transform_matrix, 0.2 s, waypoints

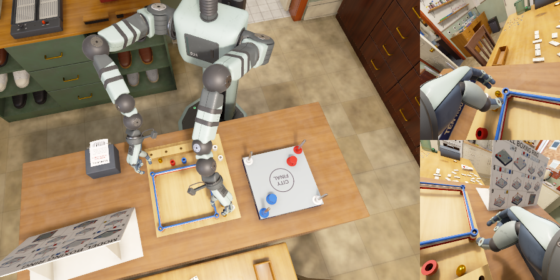R 614 -46 86, 8 47 -88, 99 -17 0, 20, tips 13 17 104, 13 63 105, 5 36 63, -8 34 56. L 654 284 88, 34 -5 -94, -17 -99 0, 33, tips 12 -17 104, 20 -62 105, 5 -62 105, -9 -34 55. Base. Camera 829 333 1137, -37 -16 -92, -38 92 -1
right matrix: 0.148 0.985 0.084 0.614 0.867 -0.170 0.468 -0.046 0.475 0.003 -0.880 0.086; gripper: 0.020; thumb: 0.013 0.017 0.104; index: 0.013 0.063 0.105; middle: 0.005 0.036 0.063; ring: -0.008 0.034 0.056
left matrix: 0.925 -0.172 0.338 0.654 -0.163 -0.985 -0.055 0.284 0.342 -0.005 -0.940 0.088; gripper: 0.033; thumb: 0.012 -0.017 0.104; index: 0.020 -0.062 0.105; middle: 0.005 -0.062 0.105; ring: -0.009 -0.034 0.055
base: 0.000 0.000 0.000

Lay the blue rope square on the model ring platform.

right matrix: 0.148 0.985 0.084 0.613 0.867 -0.170 0.468 -0.045 0.475 0.003 -0.880 0.087; gripper: 0.021; thumb: 0.013 0.016 0.104
left matrix: 0.921 -0.187 0.341 0.654 -0.177 -0.982 -0.059 0.285 0.346 -0.006 -0.938 0.087; index: 0.020 -0.061 0.105
base: 0.001 0.000 0.000
